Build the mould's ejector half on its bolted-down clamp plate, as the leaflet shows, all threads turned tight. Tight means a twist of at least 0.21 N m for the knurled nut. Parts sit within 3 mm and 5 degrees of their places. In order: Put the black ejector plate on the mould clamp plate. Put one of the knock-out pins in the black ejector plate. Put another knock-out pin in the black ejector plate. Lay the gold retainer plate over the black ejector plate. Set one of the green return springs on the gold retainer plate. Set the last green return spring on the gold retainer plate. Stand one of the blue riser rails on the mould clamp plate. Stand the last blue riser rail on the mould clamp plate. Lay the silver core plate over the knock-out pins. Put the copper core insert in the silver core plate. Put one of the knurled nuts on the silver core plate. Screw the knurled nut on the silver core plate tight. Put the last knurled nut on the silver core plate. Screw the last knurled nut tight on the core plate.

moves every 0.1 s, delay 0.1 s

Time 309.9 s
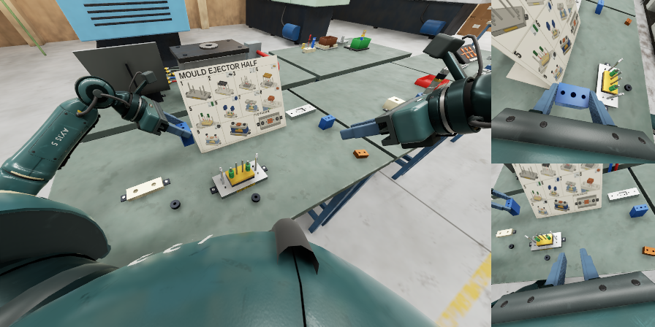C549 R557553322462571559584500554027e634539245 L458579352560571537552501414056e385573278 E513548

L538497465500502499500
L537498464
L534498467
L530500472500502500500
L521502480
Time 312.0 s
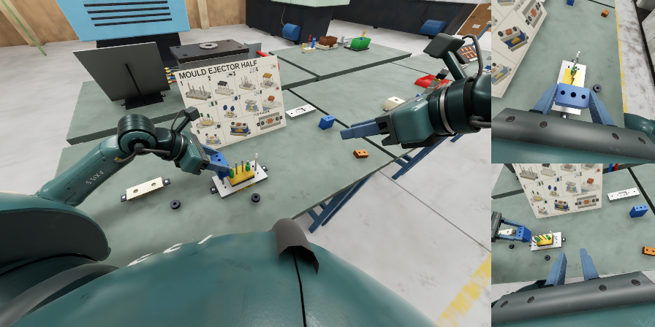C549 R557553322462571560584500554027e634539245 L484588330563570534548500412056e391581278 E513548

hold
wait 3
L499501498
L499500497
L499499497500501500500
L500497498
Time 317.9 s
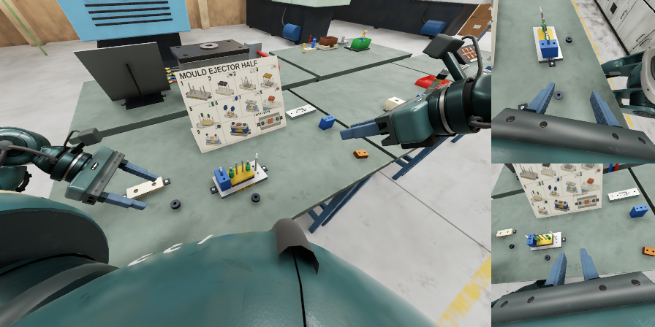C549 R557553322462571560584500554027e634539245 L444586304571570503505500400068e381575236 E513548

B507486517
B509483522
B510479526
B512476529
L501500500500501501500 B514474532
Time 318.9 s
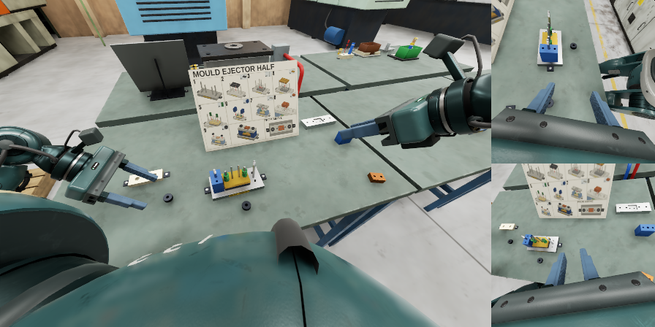C549 R557553322462571560584500554027e635539248 L444586304571571503504500400068e382575235 E513548

B519464545
B519463545
B519463546
B519464546
B519464545
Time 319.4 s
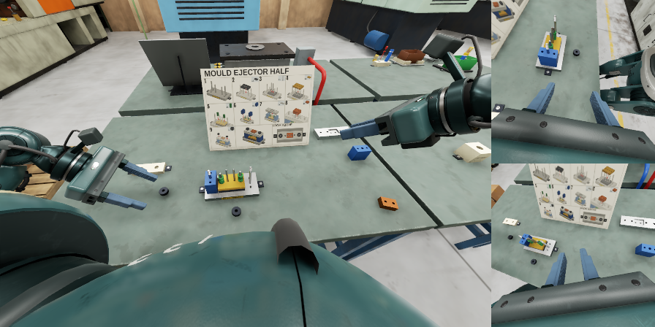C549 R557553322462571560584500554027e635539248 L444586303571571503504500400068e382575234 E513548

B519465543
B518466542
B517468540
B515470538
B514473535
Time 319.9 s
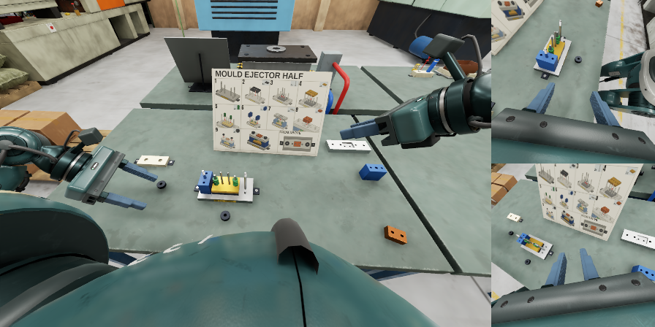C549 R557553322462571560584500554027e635539247 L444586303571571503504500400068e382575235 E513548

B513475532
B511477527
B510480524
B508484520
B506488516
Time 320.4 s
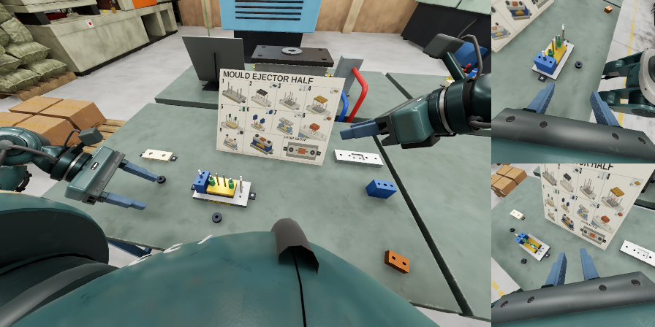C549 R557553322462571560584500554027e634539246 L444586303571571503504500400068e381575235 E513548

B504491511
B503494507
hold
hold
hold
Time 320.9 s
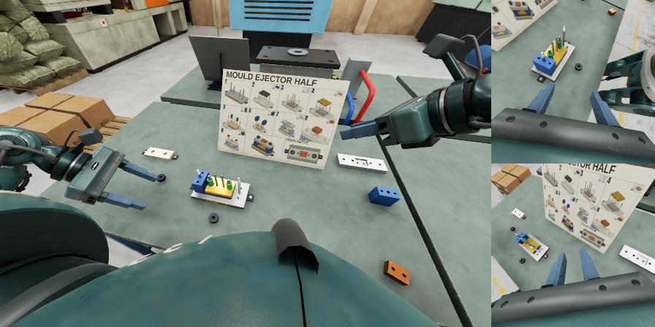C549 R557553322462571559584500554027e633539245 L444586303571571503504500400068e380575236 E513548

hold
hold
R511509498500505500540
R523519495500511500540
R532526493500515500540
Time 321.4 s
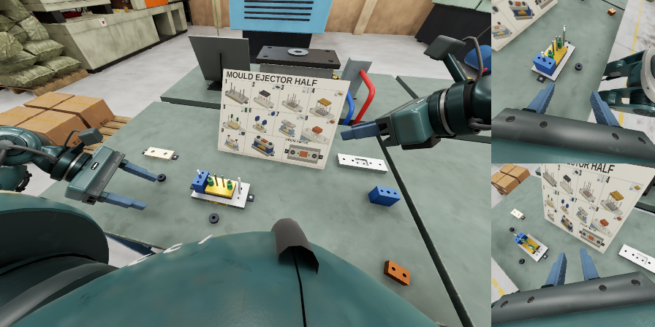C549 R560556321465571562587500549032e635540239 L444586303571571503504500400068e380575236 E513548

R537530492500517500540
R539532491500518500500
R540532491500518500500
R540531491499518500500
R540531491499518500500
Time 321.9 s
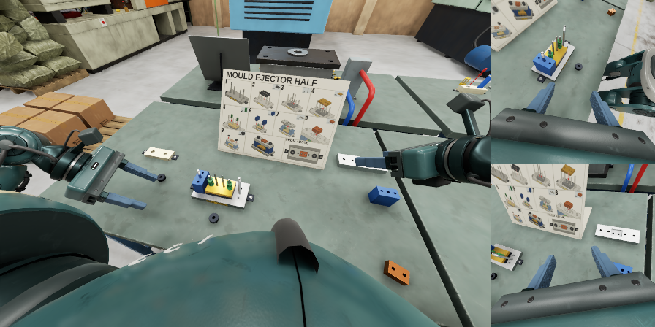C549 R581573317487570570598500518076e637540219 L444586303571571503504500400068e380575236 E513548

R540532491500518500500
R540532491500519499500
R539531491500518499500
R535529492500516500500
R524526497500511500500
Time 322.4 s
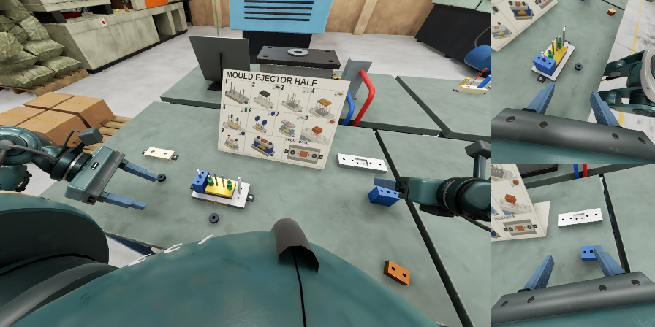C549 R603591312511571570599500484076e636538210 L444586303571571503504500400068e380575236 E513548

R513521501500506500500
R505511502
R501503501
hold
hold
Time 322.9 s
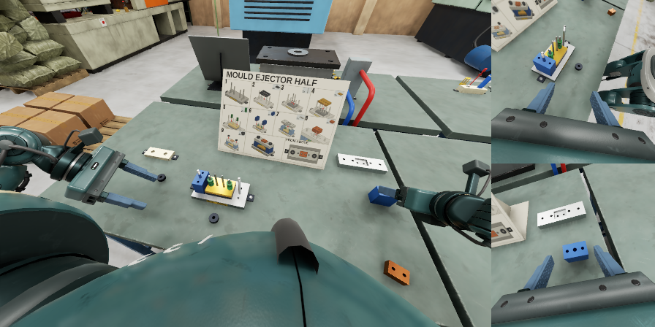C549 R609598312517571569597500476076e636539211 L444586303571571503504500400068e380575236 E513548

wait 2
R503508508
R506515515500501500500
R505517514
R503516510500501500490
R502515506
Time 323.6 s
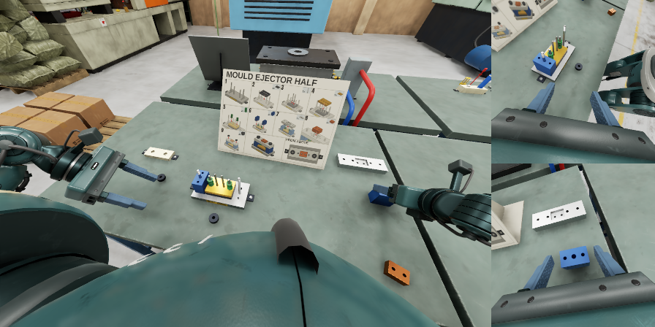C549 R611605318518571569597500475076e636544217 L444586303571571503504500400068e380575236 E513548

R501513504
R501508502
hold
hold
hold
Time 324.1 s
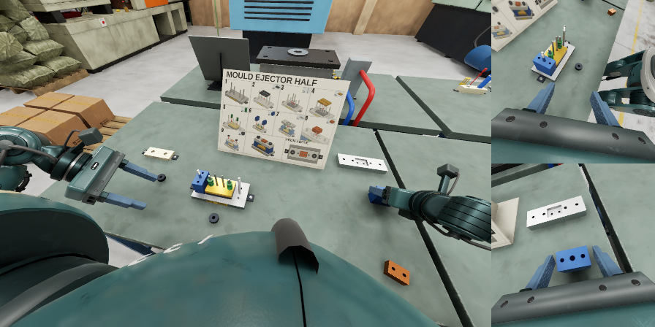C549 R611609319518571569597500475066e636546219 L444586303571571503504500400068e380575236 E513548

hold
hold
R500500500500500500460
R500500500500500500460
R500500500500500500460
R501500500500500500490
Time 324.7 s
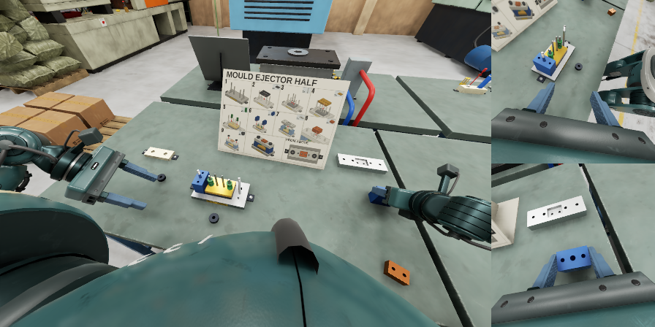C549 R611609319518571569597500475056e636546219 L444586303571571503504500400068e380575236 E513548

R498494501500499500490
R494484501500497500490
R482478502500493500500
R468479501501488499500
R458484502501484500500
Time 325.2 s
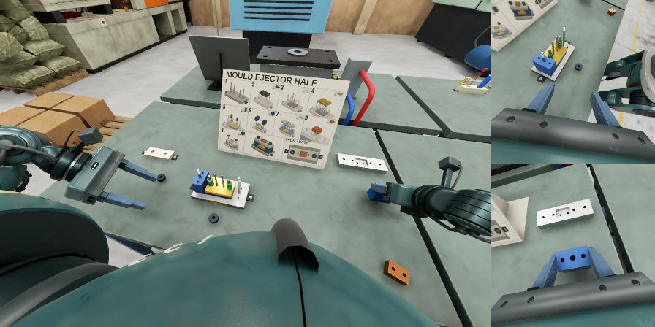C549 R603602319511571569599500485056e636545219 L444586303571571503504500400068e380575236 E513548

R456488503501482500500e500501512
R456488503501482500500
R456488502500483500500
R456489500500483500500
R456488501501483500500
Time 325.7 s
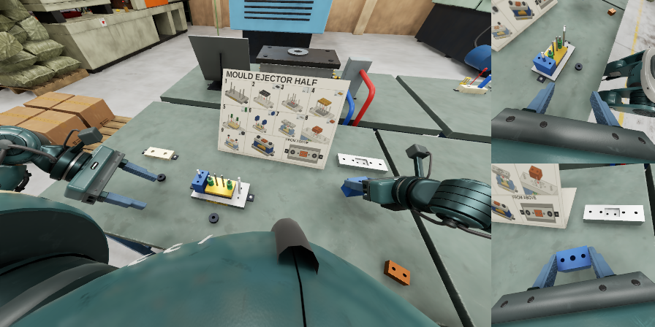C549 R579597321487572569598499519056e636547227 L444586303571571503504500400068e380575236 E513548

R456488501501483501500
R457489501500483501500
R457488500500482500500
R457488500501483500500e494502528
R457488500501483501500e491501530
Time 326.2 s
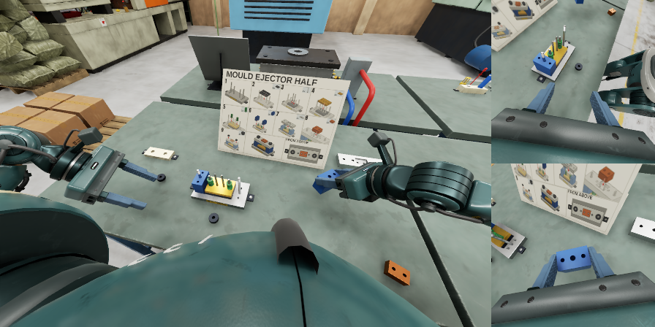C549 R554591321465572561587499550056e633550242 L444586303571571503504500400068e380575236 E513548

R457489500500483501500e489502532
R458489500501483500500e487502533
R458488500501483500500e486500533
R458488499500483501500e485499532
R458489499500483501500e482498533
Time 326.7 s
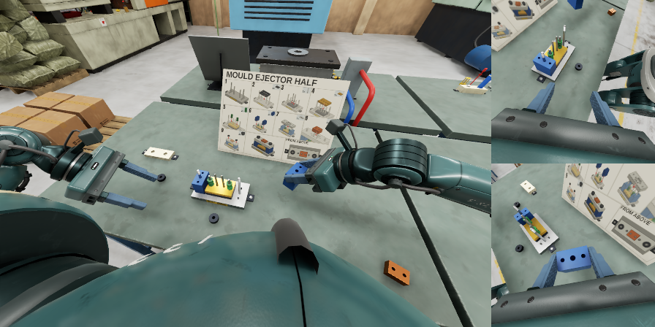C549 R530586321447572546565500576056e626551260 L444586303571571503504500400068e380575236 E513548

R458489500501483500500e478498534
R458488500501483500500e478497532
R459488499500483501500e476497530
R460488499500483501500e473498529
R463489499501484500500e473499526
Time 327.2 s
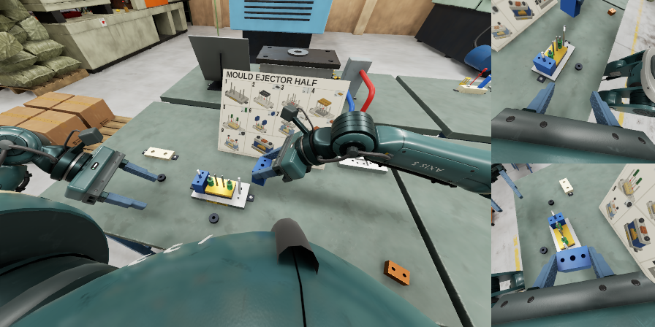C549 R506581321435572526537500593056e612550279 L444586303571571503504500400068e380575236 E513548

R467492499501486500500e475498522
R477496500500491501500e483499514
R491503500500496501500e492503505
R499506499e498505500
Re500503499
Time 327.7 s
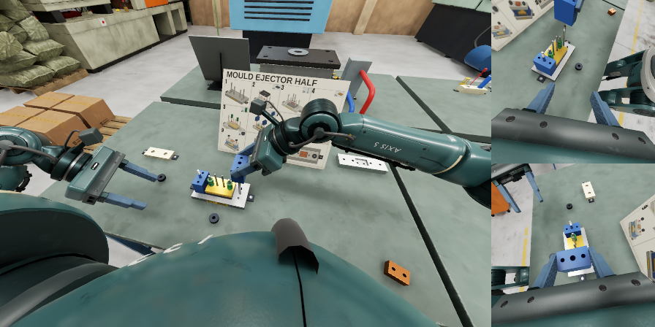C549 R496581321432572516522500598056e603551285 L444586303571571503504500400068e380575236 E513548

hold
hold
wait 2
R499503501
R497507501501501500500
R498509501
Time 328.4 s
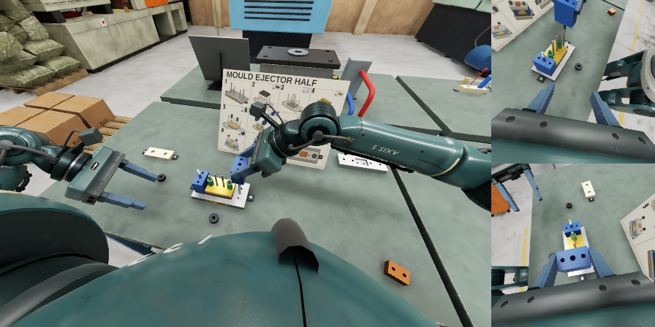C549 R496583321432572516523499597056e603552285 L444586303571571503504500400068e380575236 E513548

R500508500
R501508500
R500507500
R500505500
R501503500
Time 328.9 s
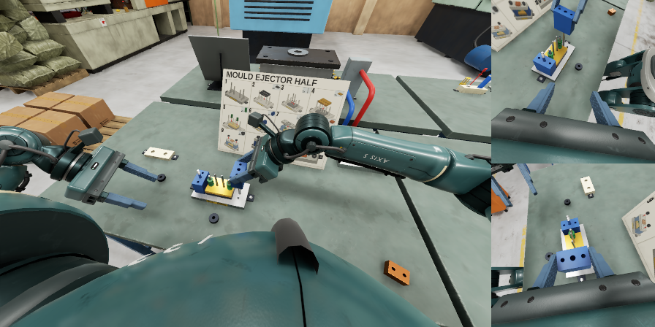C549 R495588321433572517523499597056e603555285 L444586303571571503504500400068e380575236 E513548

R501501500
hold
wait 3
R500500498
R499499497500500500500
hold
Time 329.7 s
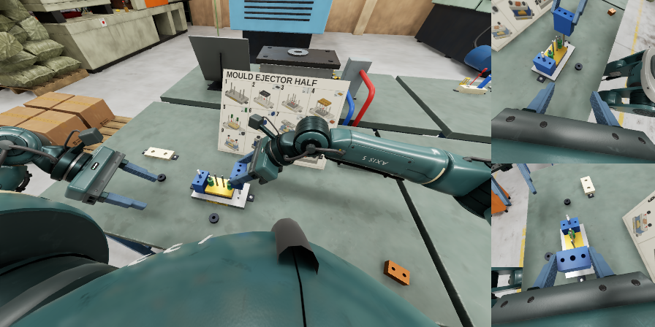C549 R495589321433572517523499597056e603555285 L444586303571571503504500400068e380575236 E513548

hold
R501496500
R503497502
R500497503
R498498503
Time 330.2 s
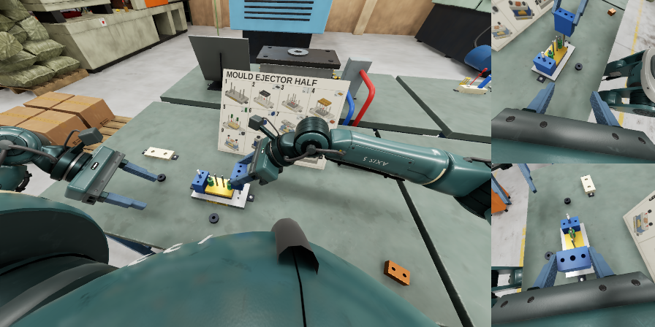C549 R496589321432571516523499597056e603555284 L444586303571571503504500400068e380575236 E513548

R498498501
R500500500
hold
R501499500
hold
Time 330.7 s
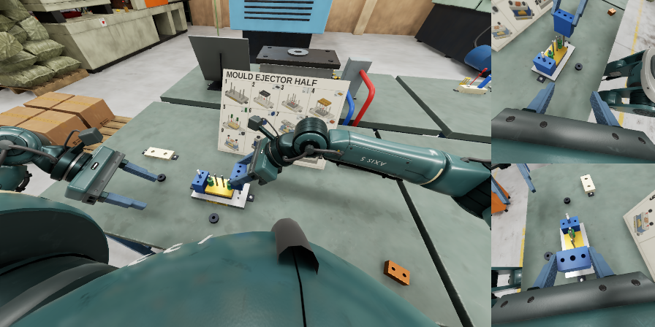C549 R495589321432572517523499597056e603555284 L444586303571571503504500400068e380575236 E513548

hold
hold
R500509500
R501520500e499507498
R501526500
R501524500
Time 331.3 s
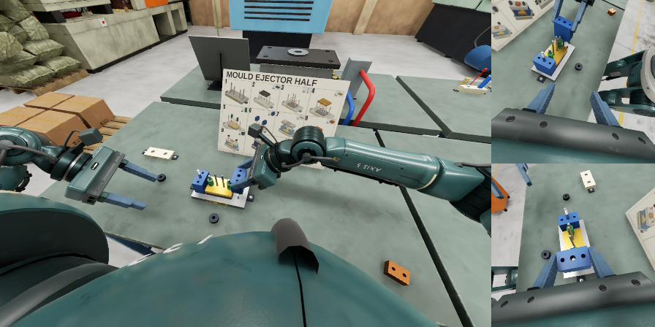C549 R495597321432571517523499597056e603559284 L444586303571571503504500400068e380575236 E513548

R501518500
R501512500
R501509500
R501507500
R501503500
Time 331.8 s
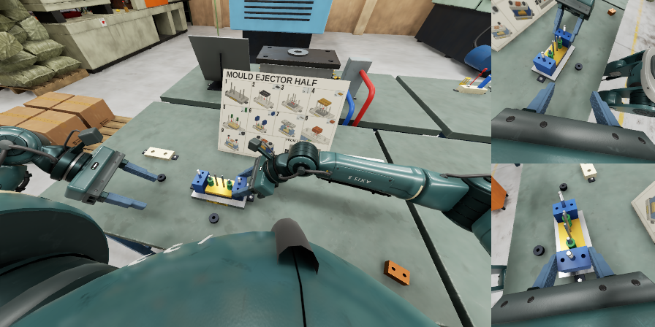C549 R495605321432572517523499597056e602563282 L444586303571571503504500400068e380575236 E513548

hold
hold
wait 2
R500501500500500500512
hold
hold
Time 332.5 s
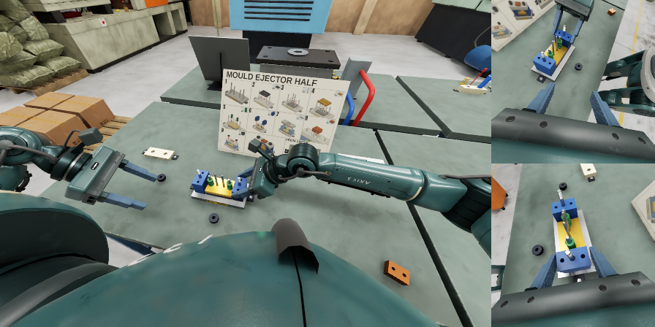C549 R495605322432571517523498597068e602563282 L444586303571571503504500400068e380575236 E513548

hold
hold
hold
R510490498
R521479496500500499508
R532476500500500498500
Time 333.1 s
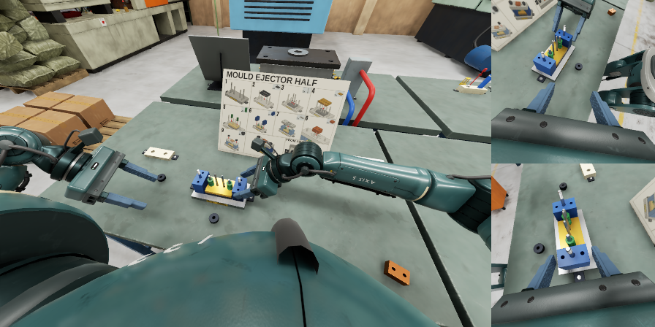C549 R500601321433572517523499597071e606560280 L444586303571571503504500400068e380575236 E513548

R539478505499500496500
R545481511498499494500
R548483515498499493500
R549485516498500492500
R550486516498500492500
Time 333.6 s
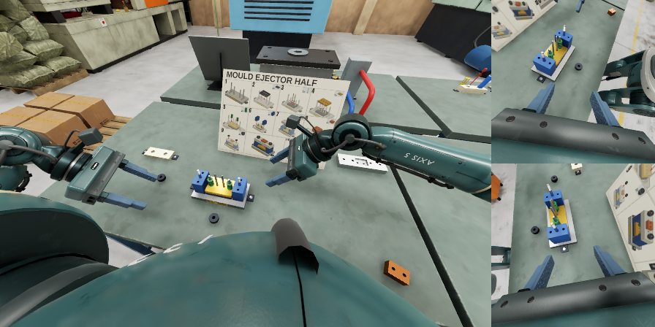C549 R525590327441579515523499597076e617550272 L444586303571571503504500400068e380575236 E513548

R551487517498499492500e511484490
R552490517498499492500e509485491
R551494517498500492500e506488494
R552497517498500492500
R552499517498500492500
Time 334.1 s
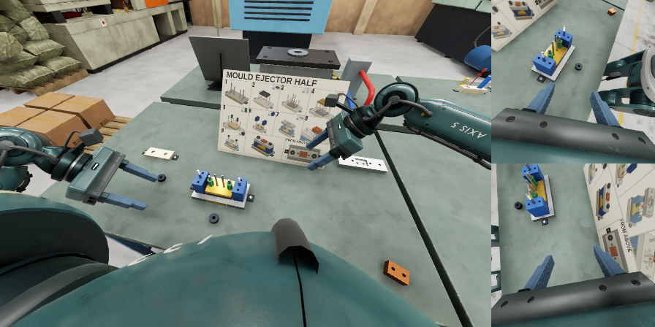C549 R554585336453588511522500598076e622543268 L444586303571571503504500400068e380575236 E513548

R552501517498500492500
R553505517498500492500
R552509517499500492500
R551513517499500491500
R550517516498500491500
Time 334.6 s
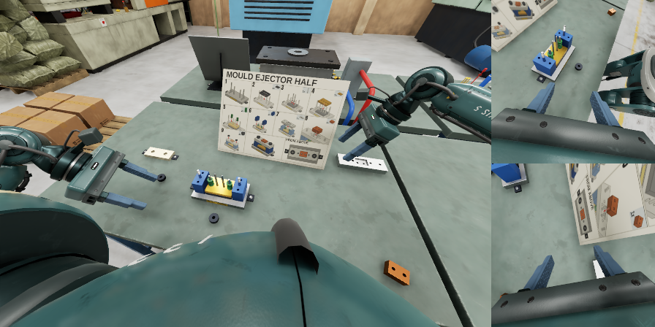C549 R583588345467594508522500598076e622542268 L444586303571571503504500400068e380575236 E513548

R550521516498500492500
R548523516498500492500
R546524515499500492500
R542524514499499492500
R527523510499500495500
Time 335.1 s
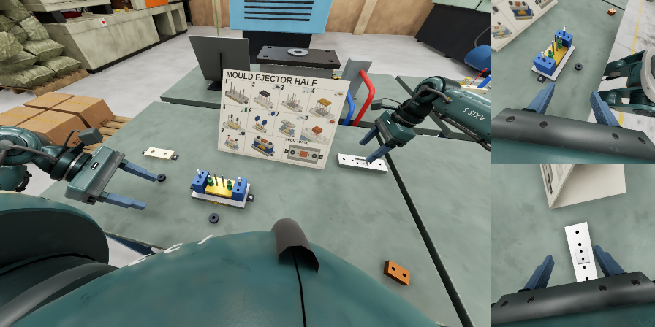C549 R609600353480598504521500598076e615544276 L444586303571571503504500400068e380575236 E513548

R511521507500500497500
R503513504
R500504502500500499500
hold
R499500500
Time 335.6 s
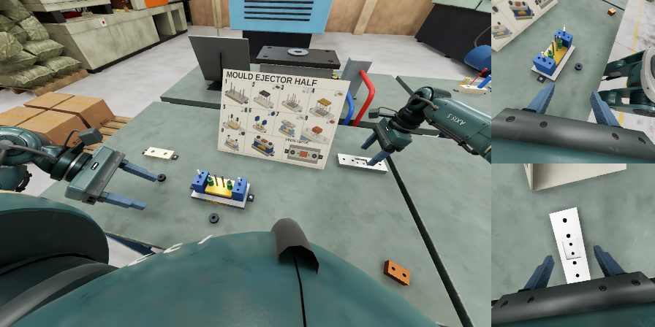C549 R613606355483598503521501598076e612546279 L444586303571571503504500400068e380575236 E513548

hold
hold
R500509498
R500518497500501500500
R499519498
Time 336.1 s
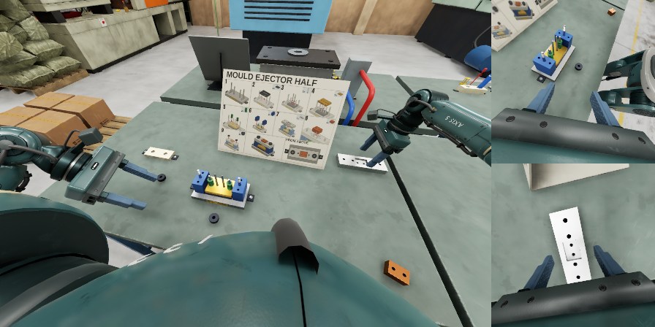C549 R612610355483599503521501598076e613548278 L444586303571571503504500400068e380575236 E513548

R498515499500501500490
R497514500
R497512500
R497507500
hold
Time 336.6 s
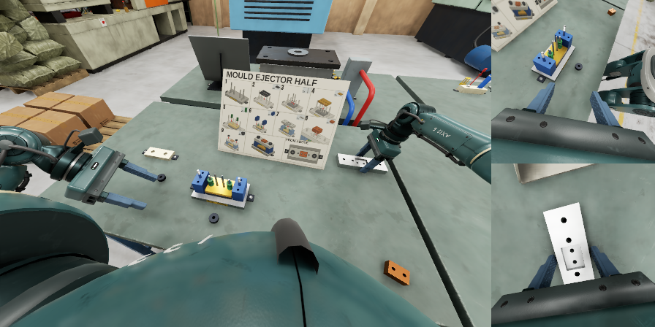C549 R611616354483599503522501598066e612551278 L444586303571571503504500400068e380575236 E513548

hold
hold
R500500500500500500460
R500500500500500500460
R500500500500500500460
R500500500500500500460
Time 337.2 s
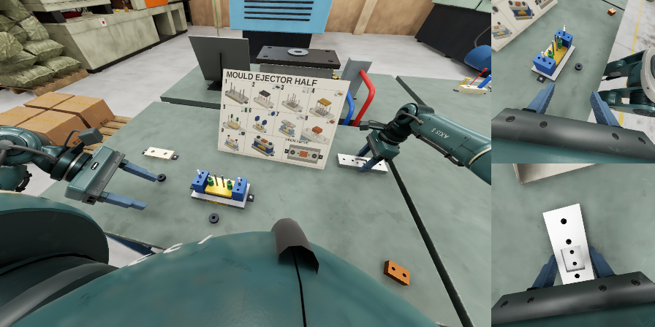C549 R611616354483599503522500598056e612551278 L444586303571571503504500400068e380575236 E513548

R500500500500500500490
R500500500500500500490
R500493500500500500490
R500481500
R501465501
R501451501
R500445501
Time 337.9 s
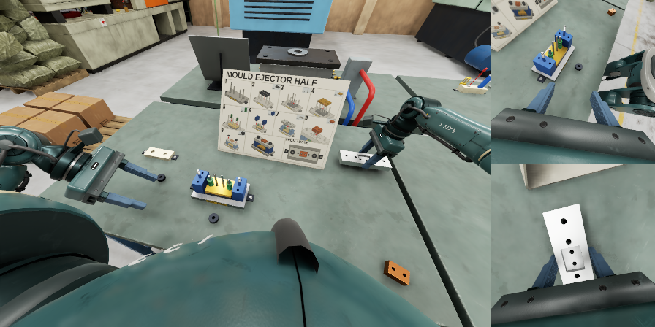C549 R611606354483599503522500597056e614545277 L444586303571571503504500400068e380575236 E513548

R498444500
R492447498e503474498 Le500500500
R482451496e503476496
R470462493e504483494
R458475491
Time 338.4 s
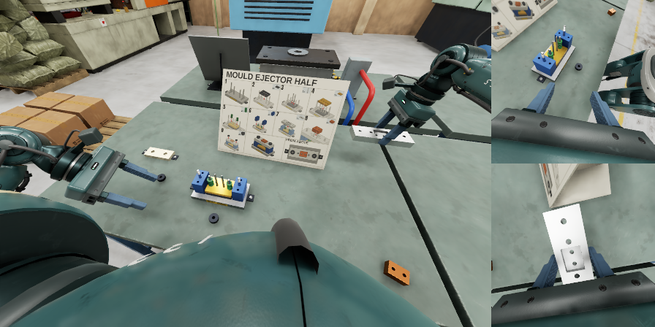C549 R605579353483599504523500597056e616533276 L444586303571571503504500400068e380575236 E513548

R451488489500500500500
R448495488
R447498487
R447498487
R448498488
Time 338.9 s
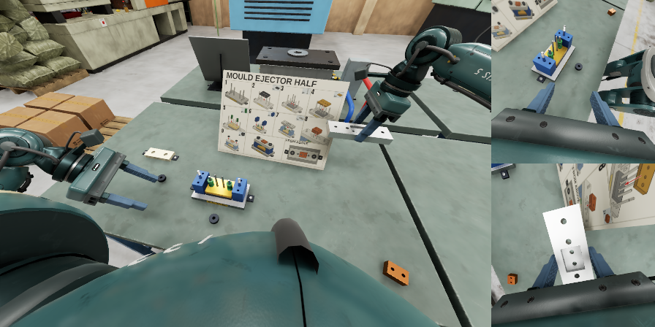C549 R578575347484599504523500597056e615533276 L444587303571571503504500400068e380575236 E513548

R447498488
R448499488500500500500e486496513
R448498488e484495514
R448498487e480494516
R448498487
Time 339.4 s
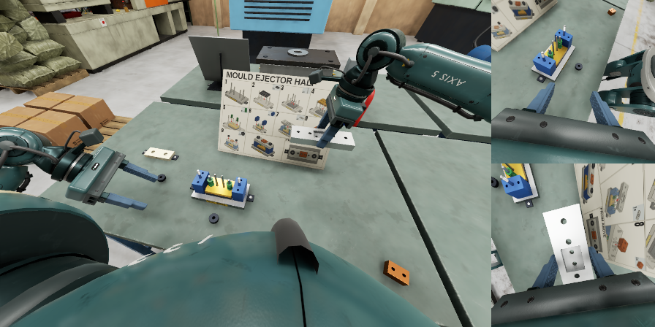C549 R548574340484599504523499597056e607531284 L444586303571571503504500400068e380575236 E513548

R448499488
R448500488
R449504488
R449507488
R450510488500500500500
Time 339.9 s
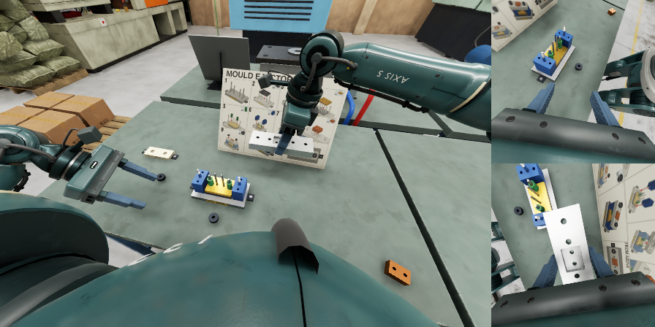C549 R519575333484599505523499597056e591529293 L444585303571571503504500400068e380575236 E513548

R451513488
R451514488
R451515489
R454515489
R459514490
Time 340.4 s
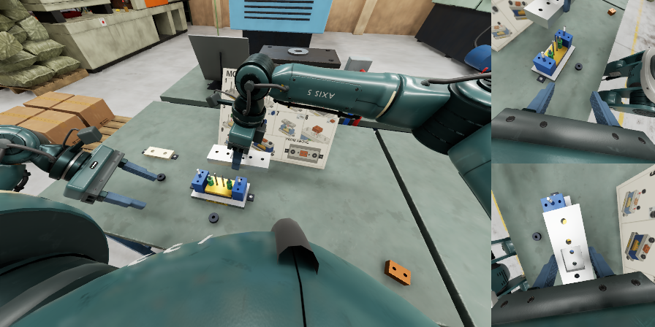C549 R492584327485599505523499597056e570532300 L444585303571571503504500400068e380575236 E513548

R472512493
R487511496
R498507499
R501502500
R501499500
